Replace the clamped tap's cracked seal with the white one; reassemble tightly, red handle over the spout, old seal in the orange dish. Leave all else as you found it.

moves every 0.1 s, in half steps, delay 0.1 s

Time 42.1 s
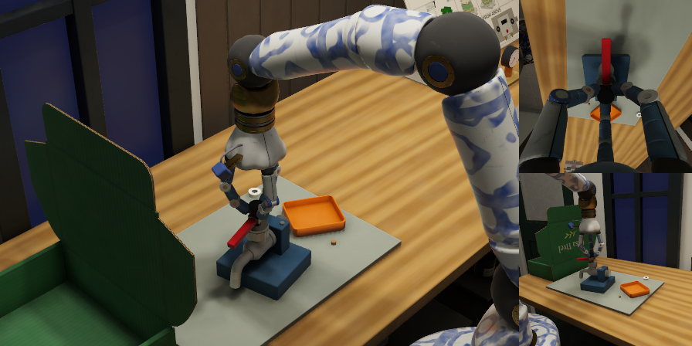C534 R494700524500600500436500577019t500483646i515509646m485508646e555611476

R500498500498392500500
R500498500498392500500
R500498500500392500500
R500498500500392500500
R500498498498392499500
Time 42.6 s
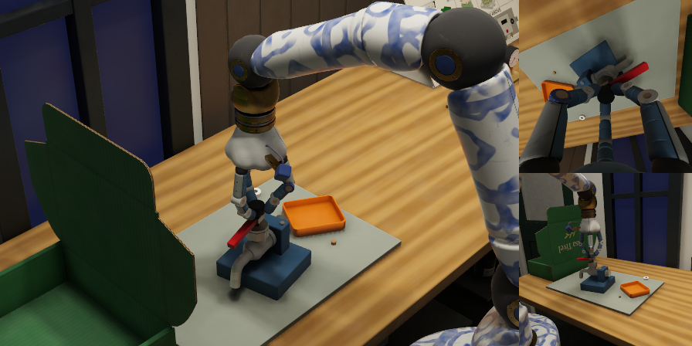C534 R494700524500600501401500485019t500483646i515509646m485508646e557610478

R500498498498392499500
R500498498500392500500
R500498498500392500500i481488488m518494491
R500498500498392500500
R502498500498392500500
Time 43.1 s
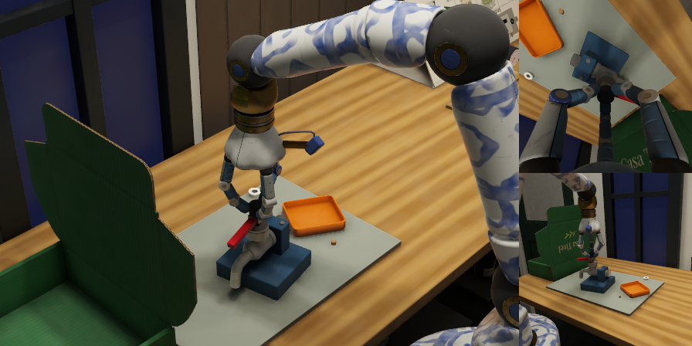C534 R494700524500600500462500408019t500483646i516509646m485509645e558611481

R502498500500392500500
R502498500500392498500
R502498500500392498500
R502498500498396500500
R502498500498422500500e502498500
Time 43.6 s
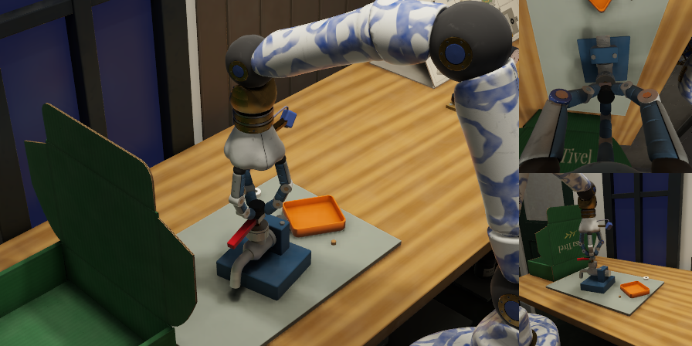C534 R494699523500600500559500419019t500483646i516508646m485509645e560611484

R500500500500450500500
R502500500500460500500e509502514
R502502500500462498500i480490488e526508543
R502502501500464498500e536514566
R502500501500468500500e538516567
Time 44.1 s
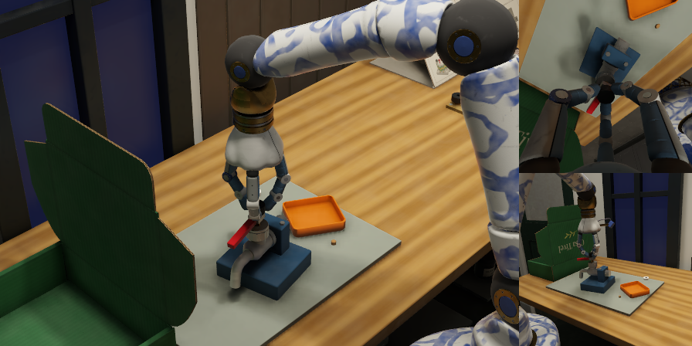C534 R494700523501600500587499450019t500483646i516509646m485509645e565612491

R500496502499482502500
R500494502
hold
hold
R502498500
R502492500e503502503
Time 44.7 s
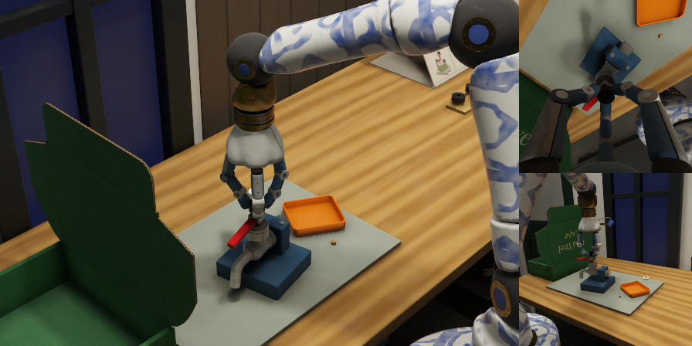C534 R494699524500600500590500457019t500483646i516509646m485509645e568613496

R500486500e505502505
R500476500e504498501
R502468501500504500500e507496496
R522470507500530500500
R544480514500558500500
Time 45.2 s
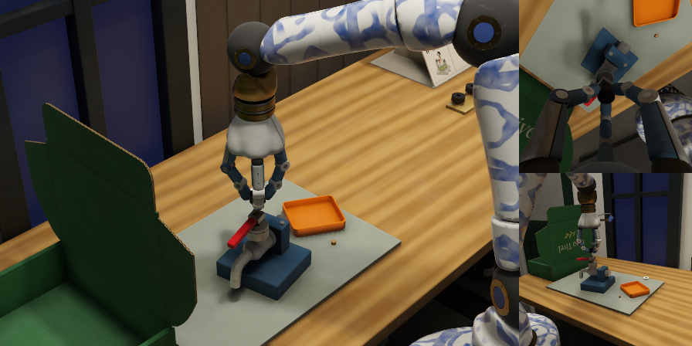C534 R495693524500600500588500453019t500483646i516509646m485509645e570612494

R566502519502582500500
R575524524502598500500
R580532525500604500500
R580532525500604498500
R578536525500604498500
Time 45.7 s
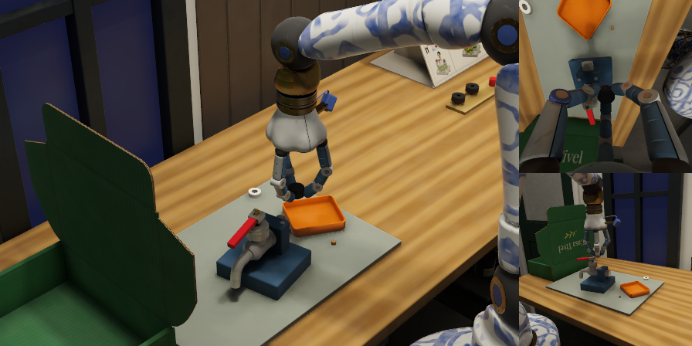C534 R514697530499600500523500403019t500483646i516509646m485509645e577607484

R573546522500602500500
R556568518502594500500
R536590512501582498500
R518600506500564498500i479490487
R506594501502548500500
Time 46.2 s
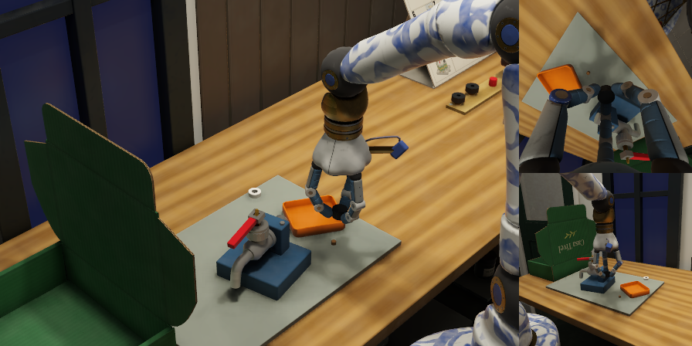C534 R529716536500600500440500420019t500483646i516509646m485509645e576609489

R500572500502532500500
R500550500502518500500
R500534500500508500500
R500522500
R500512500
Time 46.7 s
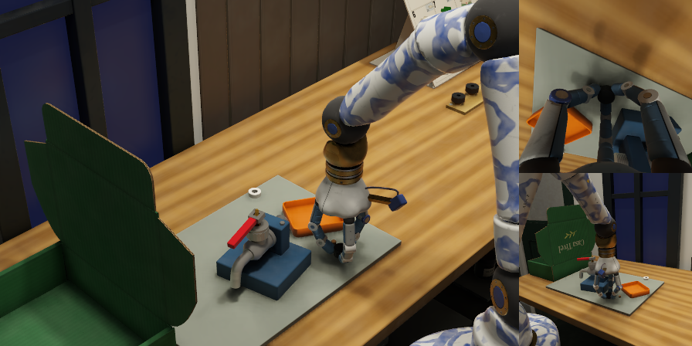C534 R529732535500600499424500435019t500483646i516509646m485509645e573613497

hold
hold
R500500500502502500500t500509496i484492492m513495494
Rt500503499i494497498m505498499
R500504500t500499500i501500500m499500500
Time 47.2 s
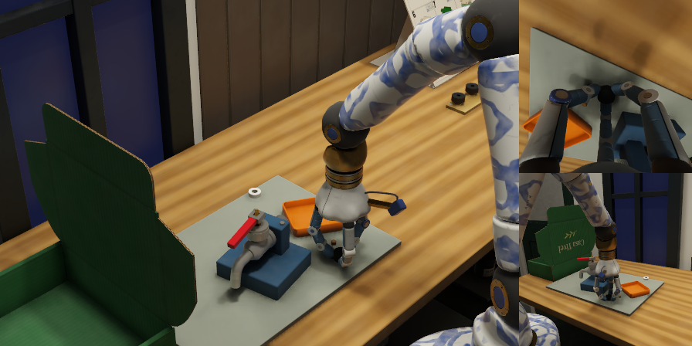C534 R529733535500600500423500436019t500483646i516509646m485509646e572613497

R500508500t500499500i501501500m499501500
Rt500499500i502501500m499501500
Rt500498500i502502500m498502500
Rt500493500i506504500m494504500
Rt500489501i509505501m491506501
Rt500488502i510506502m489506502
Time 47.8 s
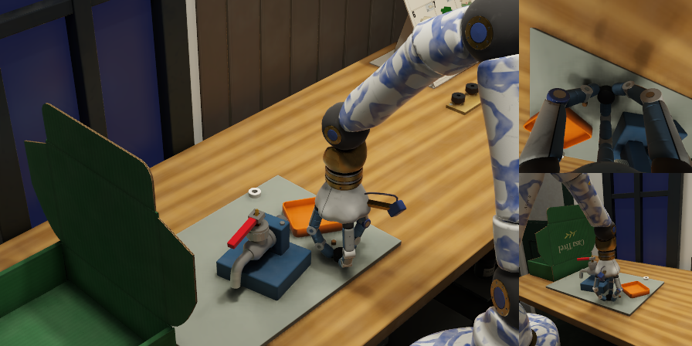C534 R529733536500600501423501436025t500480645i518510645m483510645e572613497

Rt500488502i510506502m489506502
R500498500i509505502m490505502
R500486500t500492501i508505502m491505502
R500462500t500502500i498499500m501499500
R500438500t500511497i487493496m513493496
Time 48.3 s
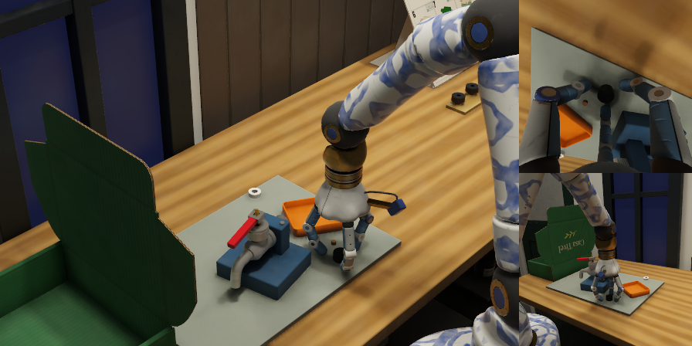C534 R529731536500600500423501436051t500466647i529517647m471517647e573611494

R500426500t500517495i480489492m520488492
R500424500t500501501i500500501m500500501
R500436500
R500456500498500500500
R498476500
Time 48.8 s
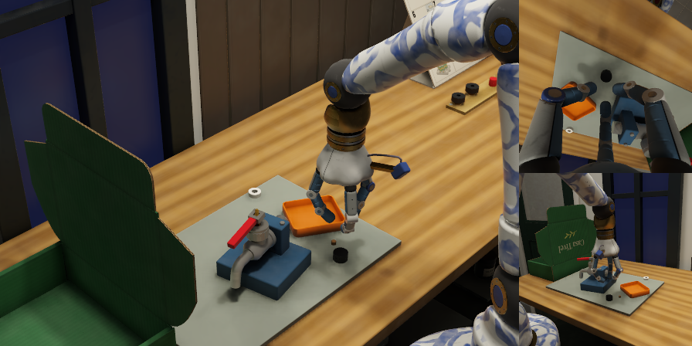C534 R529712535500600501423501436035t500474646i522513646m478513646e577607484

Rt500499500
hold
R500500500
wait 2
Rt500499500i501500500
Rt500491503i508505503m492505503
Rt500473505i523513505m477514505
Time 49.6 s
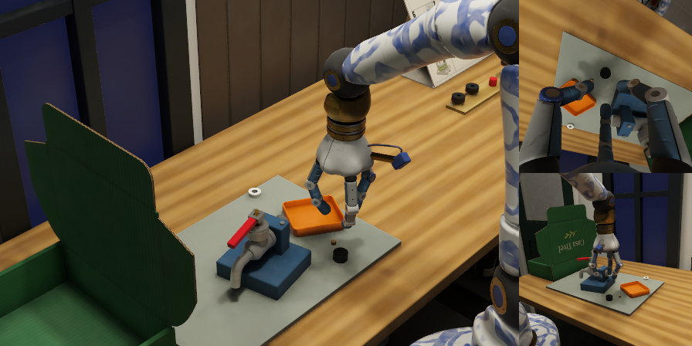C534 R529710535500600500423500436044t500470648i526515647m474515647e577607484

Rt500458502i538522502m464521502
Rt500461498i538522497m466520498
Rt500473495m474514495
Ri512507496
Rt500494498
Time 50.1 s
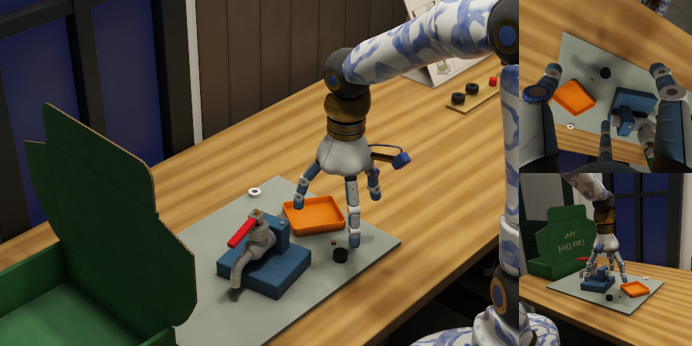C534 R529710535500600500423500436142t500420647i569540648m431540647e577607484

hold
hold
R500494500500516500500t500508500i497498500m503499500
R500488500500534500500t500513500i492495500m508496500
R500478500502560500500t500512500i491495500m510495500
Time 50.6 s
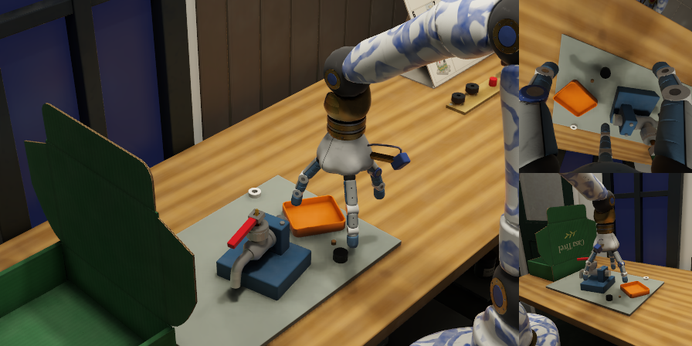C534 R529709535500600500416500446136t500425647i566538647m433539647e577607483

R500470500502582500500t500509499i491495499m509495499
R498468499500594500500i491495499m509495499
R493468497500598500500t500504500i491495500m510494500
R486472495500600500500t500505500i490494500m511494500
R481476490500600500500t500506500i490494500m511494500
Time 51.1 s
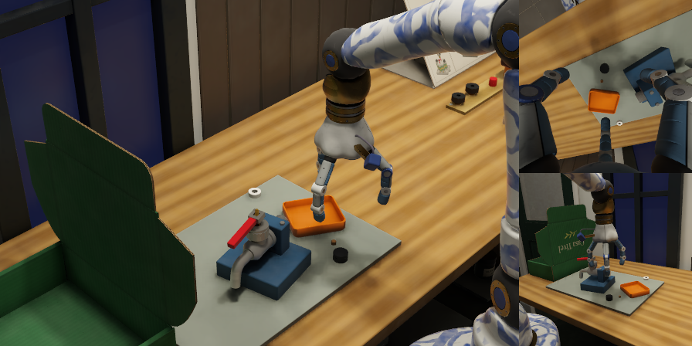C534 R528701535500600500405500530106t500436647i552530647m449530647e577606478

R472480486502600500500t500508500i490494500m510494500
R465484481502600500500t500508500i490494500m510494499
R459488481500600500500t500508500i490494496m510494495
R456490479500600500500t500508500i490494492m510494491
R454490478500600500500t500508500i489494488m511494488
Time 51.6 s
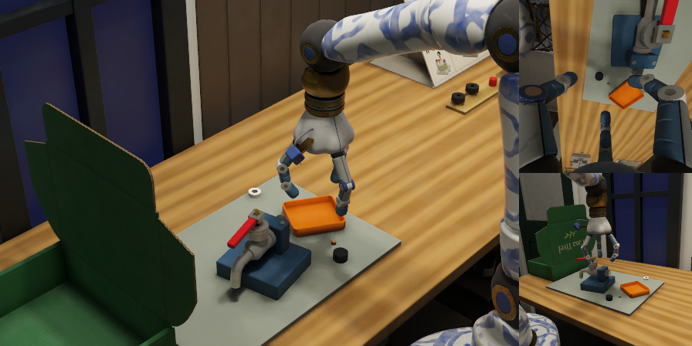C534 R518697530501600500469500595072t500449647i535520643m466520642e574606478

R454490478502600501500t500510497i490494490m510494491
R454490478502600501500t500512492i492495494m504498495e488504509
R454490478500600502500t500512489i497498497m503498498
R454490480500600502500t500512490i497499499m503498500
R454490478500600500500t500509495m501499500
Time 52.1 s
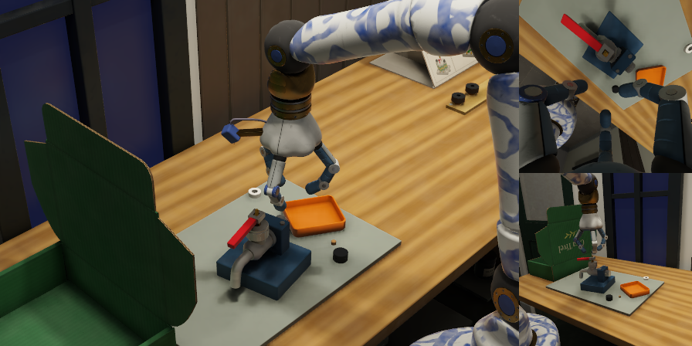C534 R505694523500600500559500580044t500467636i525514633m475514633e569607479

R453490476502600500500t500502502i495497498m504498498
R454490478502600500500t500494503i499499500m501500500
R456492477502600501500t500499497
R459496481500596502500t500503496i502501501
R474502487500570502500t500505497
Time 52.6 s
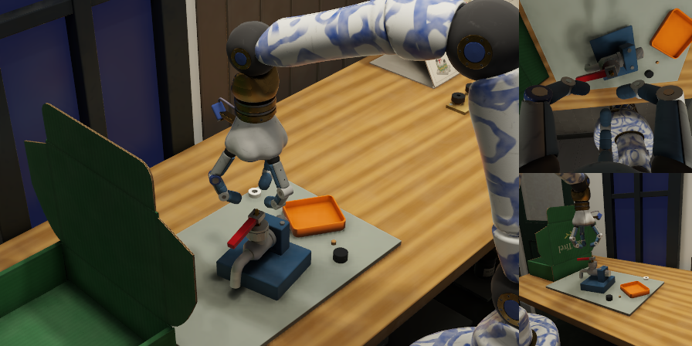C534 R493692517500600500600500500040t500469633i523513632m477514633e562609480

R491510496500544500500
R500514498500532500500t500502500
R498514499500530500500
R498516500500530500500t500501500e487502487
R498516500500530500500e471502464
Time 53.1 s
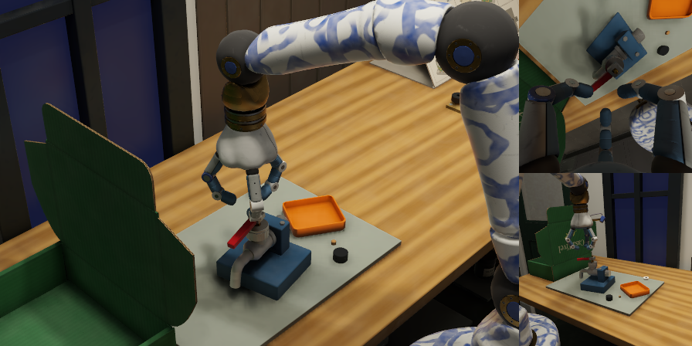C534 R491696516500600500594500465038t500473633i523513633m477514633e559610479

R500516498500530500500e461504446
R500514498502528500500e460506444
R500506500502516501500e477504464
R500500502
hold
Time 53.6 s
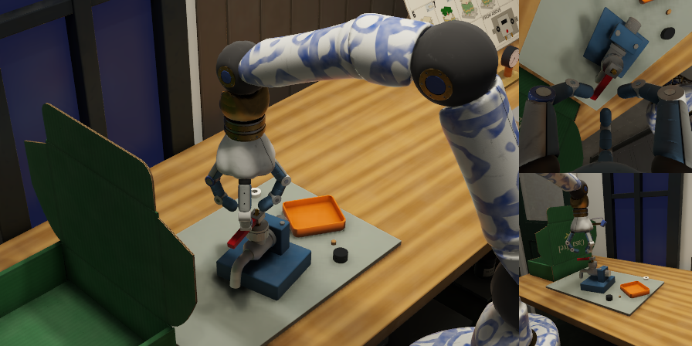C534 R491698516499600500585500448038t500473633i523514633m477514633e552611469

hold
hold
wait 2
R500504500503502497500e489504490
R498510499507502494500e479508478
R495518497510504491500e467514465
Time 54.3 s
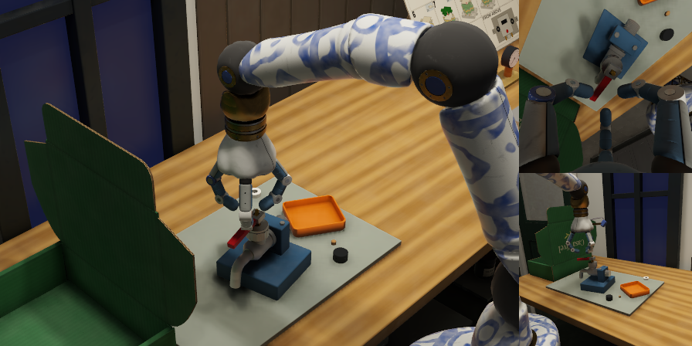C534 R491699516501600502585500448038t500473633i523514633m477514633e550611466

R497522497512504491500e460518454
R498522499511502493500e467516463
R500522500e479512478
R502522501501500498500e485510489
R500518502e488508493
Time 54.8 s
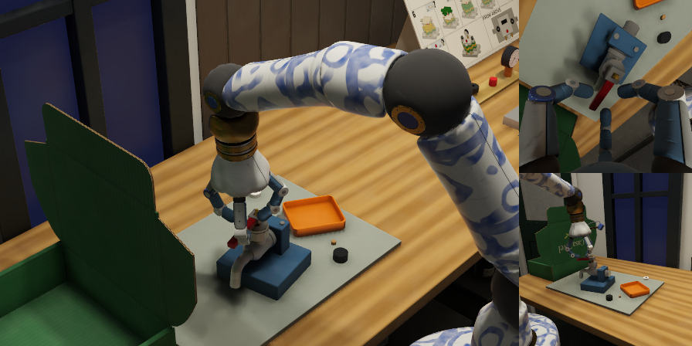C534 R491705516507599509584499446038t500473633i523514633m477514633e542615459

R500510502e493504496
Rt500503500i498499500m502498500
R500500500500502500500t500508500i493496500m507495500
Rt500512500i490494500m511494500e496502493
Rt500499499i499499499m501499499
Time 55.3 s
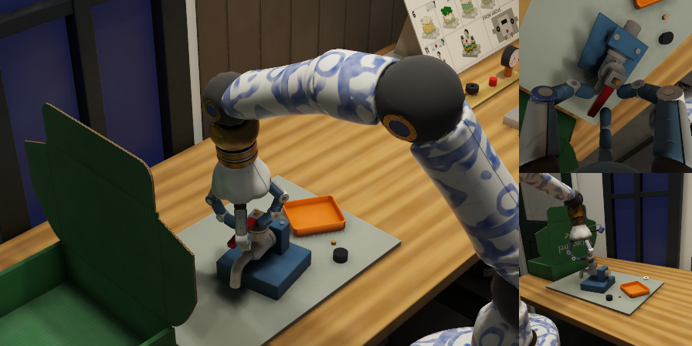C534 R491707516507599510584499445029t500478633i520512633m480511633e541616458

Rt500501498i496497497m504498497
Rt500504497i494496496m506496496
Ri492495496m508496496
Ri496497498m504497498
Rt500504499i497497499m503497499
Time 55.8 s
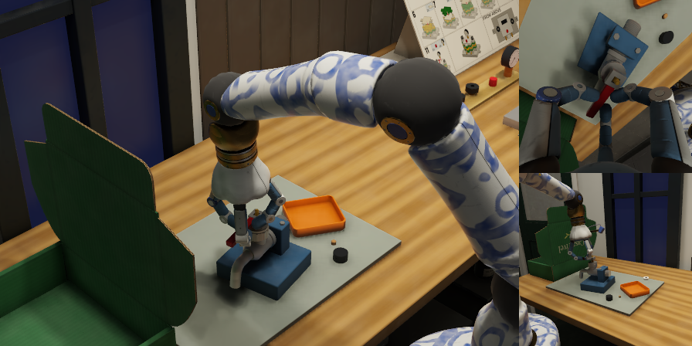C534 R491707516507599510584499445015t500482631i512508630m488508630e541616457

hold
Rt500505498
R500500500t500506497i497496498m503496498
Rm503495498
R500500500500500502500t500505498i496496497m504496497
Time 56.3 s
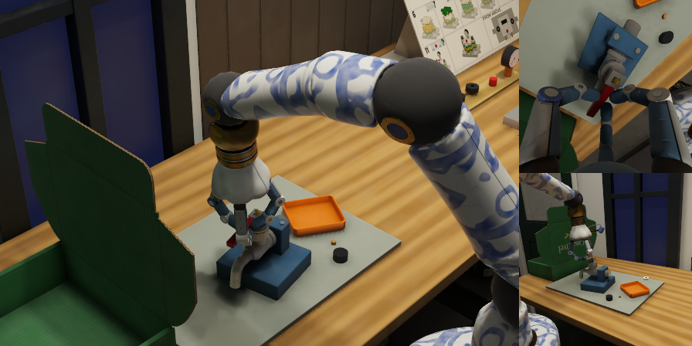C534 R491707516507599510584499445014t500483632i511508631m489508631e541616457

R500498500497500503500
R500496502491500506500t500506497i496496497m504496497
R500492502488500509500
R502488501486500509500i497495497m503495497
R500482502
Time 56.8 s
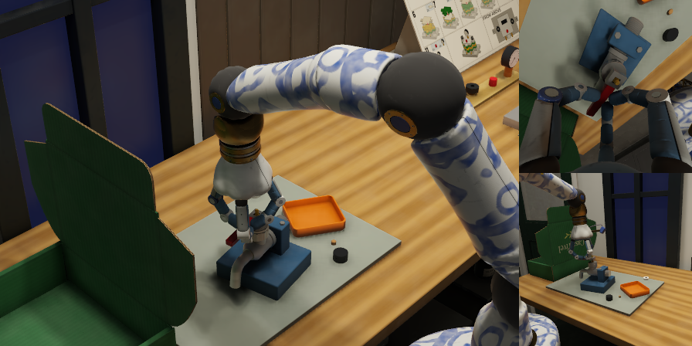C534 R491706516502600503584500445012t500483632i509508630m491508630e543615461

R500476500
R500474500
R500478500t500507496
R500488500m503495497
hold
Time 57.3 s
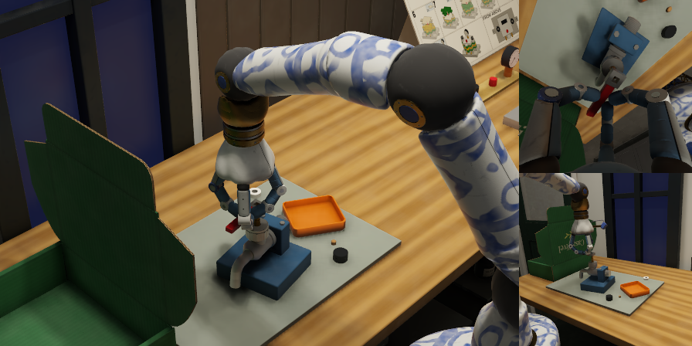C534 R491700516501600500584500445011t500483632i509508630m491508630e545614461

hold
hold
hold
R500484500
R499468502498498500500
R491458516
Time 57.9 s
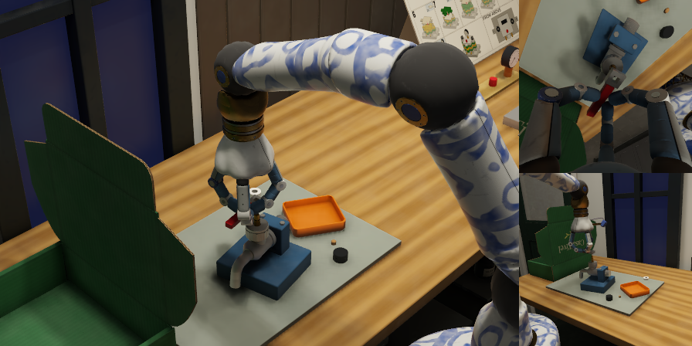C534 R490697516501600500584499446011t500483632i509508630m491508630e546613461

R481458535500498500500
R466488557
R456524576
R450544586
R454550583
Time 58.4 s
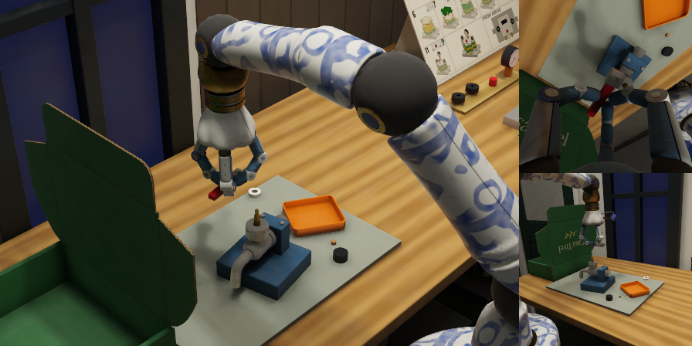C534 R481697533501600499584499446011t500483632i509508630m491508630e532623472

R461564571
R470580556
R480590536
R490594519
R497594507
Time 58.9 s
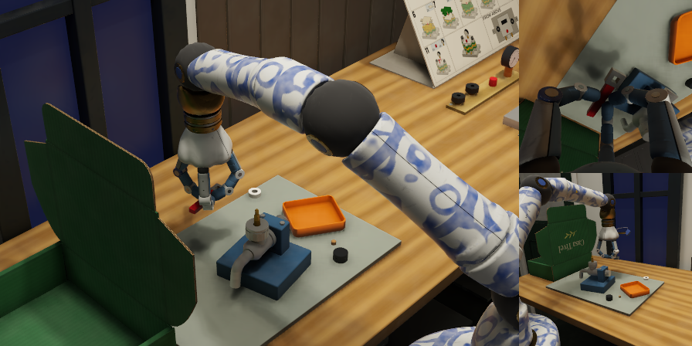C534 R473718546501600499584499446011t500483632i509508630m492508630e521638483

R500588502
R500566500
R502542500
R501528498500498502500
R500520498
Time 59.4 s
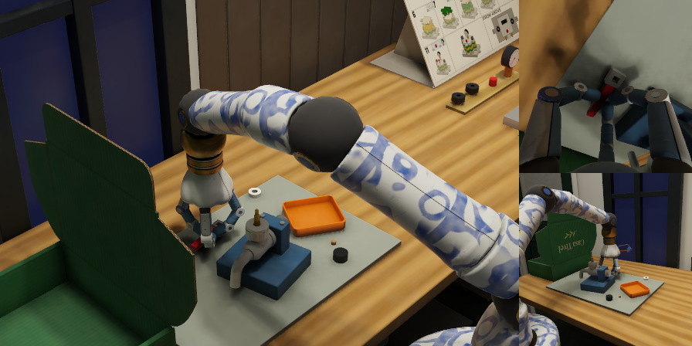C534 R473735546500600500585499447011t500483632i509508630m492508630e518643485

R500510500
hold
hold
hold
Rt500503498i499498499m501497499
R500502500500502500500t500499500i499500500m501500500
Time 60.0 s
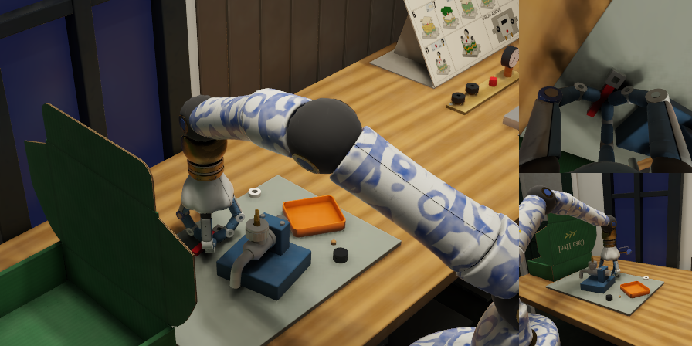C534 R473736546500600500585500447011t500483632i509508630m492508630e518644485

Ri501500500m499501500
Rt500498500i502501500m498501500
Rt500498500i503501500m497501500
Rt500497500i503502500m497501500
Rt500492500i510504502m490504502
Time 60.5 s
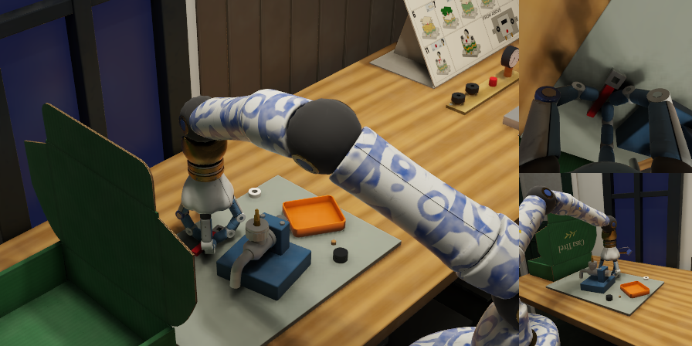C534 R473736546500600500584500446016t500480632i511509629m490509630e518644485

R500498500t500494500i510504502m489504502
Ri509503502m491503502
R500490500m495501501
R500478500
R500458500i501500501
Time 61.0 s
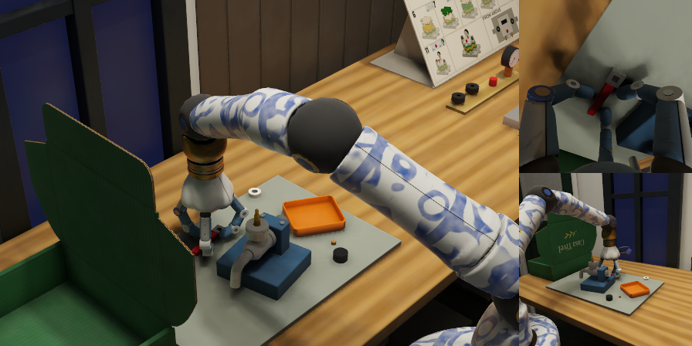C534 R473734546500600500584500446035t500474632i522513632m479513632e518643484

R500440500
R500442500
R500458500
R500478502
Rm499500501
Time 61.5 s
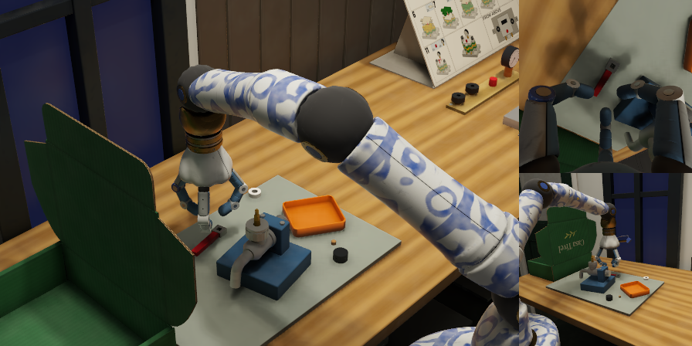C534 R473722546500600500584500446035t500474632i522513633m478513632e521639483

R500498500
hold
R500500500
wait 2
Rt500497503i504502503m497502503
Rt500484512i516509512m485509512
Rt500462516i533519516m467519516
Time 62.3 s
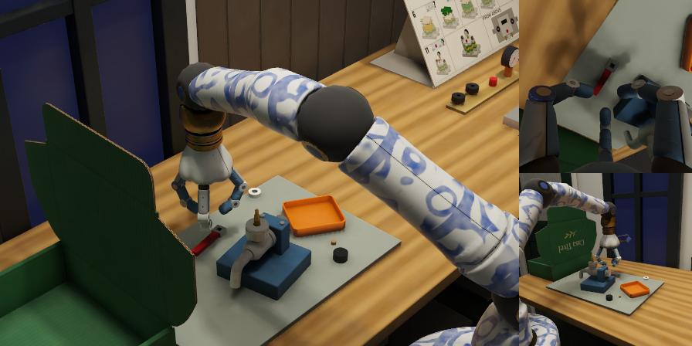C534 R473722546500600500584500446047t500468638i527516638m473516638e521639484

Rt500452510i538521511m462522510
Rt500466502i532518502m468518502
Rt500481497i519510497m481511497
hold
Ri503502499
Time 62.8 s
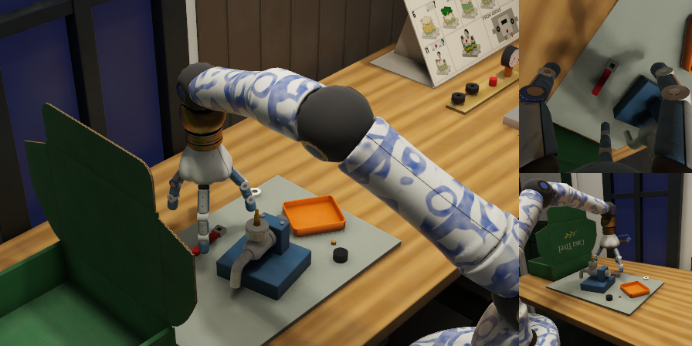C534 R473722546500600500584500446142t500419647i570540647m430540647e521639484

Rt500501500i499500500m501500500
R500488500t500511500i494497500m506497500
R500474500500502500500t500514500i490494500m510494500
R502456500500504500500t500511500i490495500m510494500
R501442498500504500500t500507500i491495500m509495500
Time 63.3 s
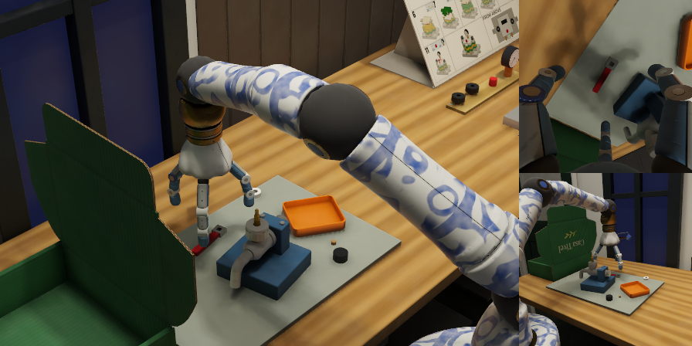C534 R473716546500600500584500445123t500432647i561535647m439535647e522637483

R506434492500504500500t500504500i491495500m509495500
R513434487500506498500t500504500i491494500m509495500
R521440477500508498500t500505500i491494500m509495500
R528448469500508500500t500507500i491494500m509494500
R536456461500508500500t500508500i490495500m510494500e529460458
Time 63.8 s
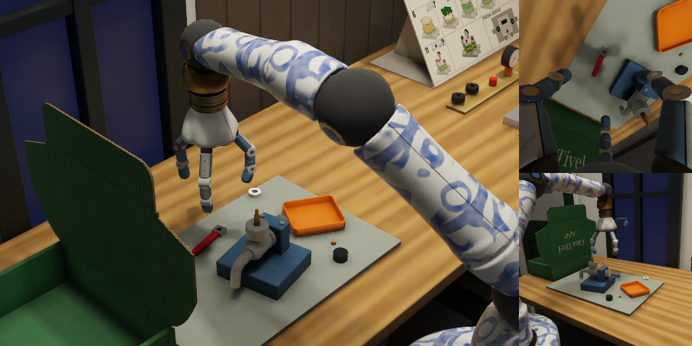C534 R478700541500600500580500440097t500440647i548527647m452527647e528628478

R541466456500508498500t500508500i490495500m510494500
R542476453500508498500t500508500i490494500m510494500
R544480451500508500500t500508500i490494500m511494500
R544486453500508498500t500508500i491495500m509495500
R543496455500508498500t500511500i495497500m505497500
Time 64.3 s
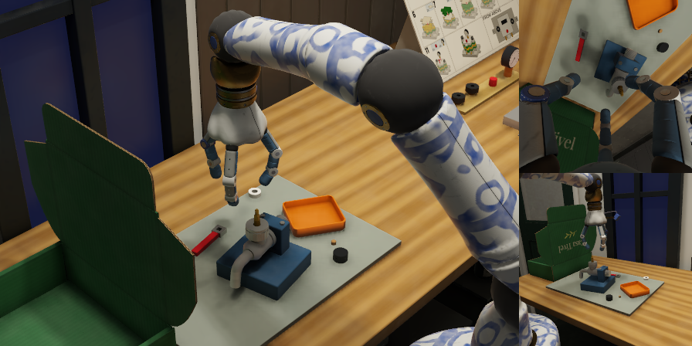C534 R490693528500600501575500434066t500453647i533519647m468519647e540617466

R529510467498506499500t500512500i496498500m503498500
R514520482498504499500t500502499i496498499m504498499
R503520495500504498500t500504499i492495498m508496498e491504490
Rt500504500i500500499m500500499e490504492
R502502500500500500500t500505499i497498499m502499499
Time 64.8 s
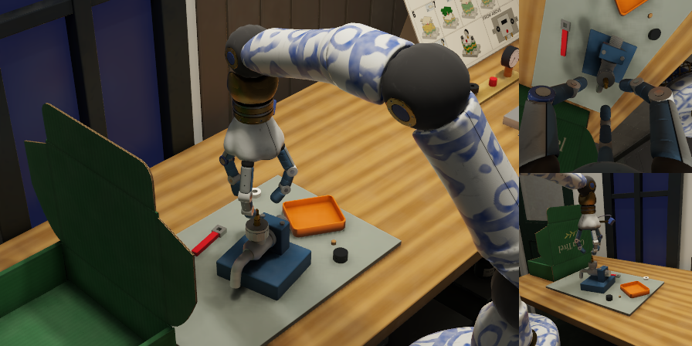C534 R494696524501600500572500431048t500464646i526515646m474515646e543615462

Rt500502500i504502501m496502501
hold
Ri503502501
hold
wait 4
R500510502
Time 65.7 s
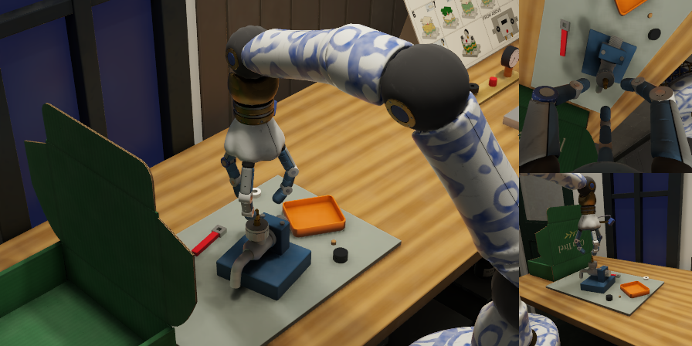C534 R494696524500600500572500431052t500466646i529517647m471517647e543614462

R500522502
R500534502
R500542502
R500538502
R500528500
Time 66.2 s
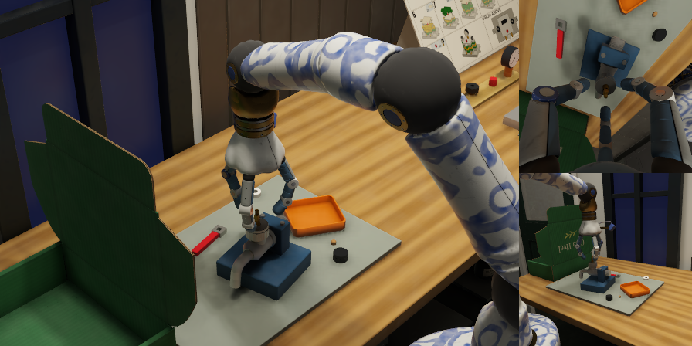C534 R494705524501600500572499431052t500466646i529517647m471517647e540617463

R500522498
R500518500
hold
Rt500502500i497498500m503499500
Rt500504500i496497500m504498500
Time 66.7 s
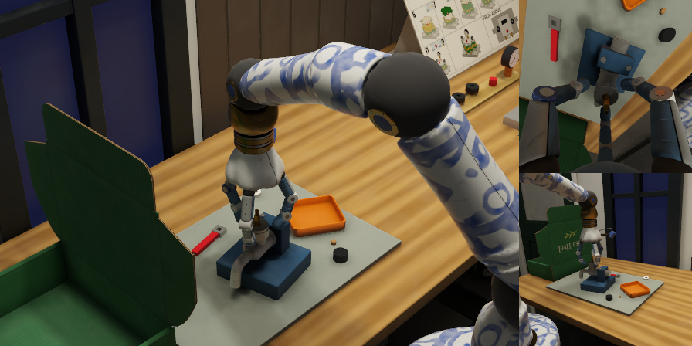C534 R494709524501600500572499431052t500466646i529517647m471517647e539617463

R500500500i495497500m504497500
Rt500504500i495498500m504497500
Rt500504500i495498500m504497500
Rt500504500i495497500m505498500
Rt500504501i496497500m505498500
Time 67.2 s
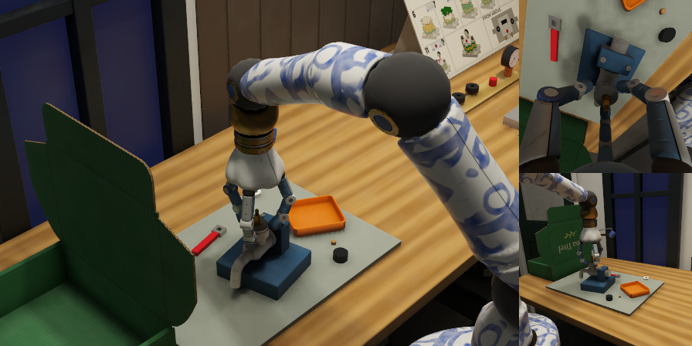C534 R494709524500600500572500431038t500472646i522513647m477513647e539617463

Rt500504501i500499500m502499500
Rt500505500i500500499m500500499
Rt500501499i497498499m502499499
Rt500510496i485491494m515492494
Rt500519491i474485485m526485486
R500500500500492500500t500526487i467481478m532482479
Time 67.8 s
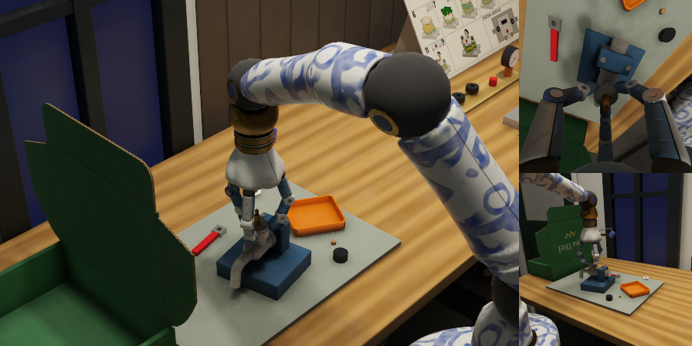C534 R494709524500600500572500431031t500477646i521512647m479512646e539617463

R500500500500482502500t500525487
R500498500500476502500
R500498500500470500500i469481479
R500498500500468500500m532483479
R500498500500468500500
